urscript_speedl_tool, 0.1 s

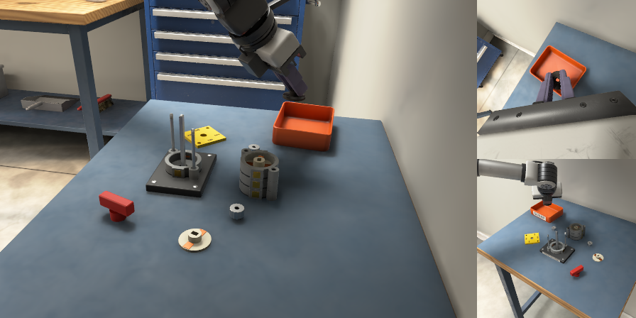R 103 220 646, 57 74 36, 53 0 -85, 15. Camera 322, 2 49 87, 100 -3 0

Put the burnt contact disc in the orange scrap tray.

speedl(in_tool([0.032, -0.013, 0.099, 0.00, 0.00, 0.00]), a=5)
rq_move(232)
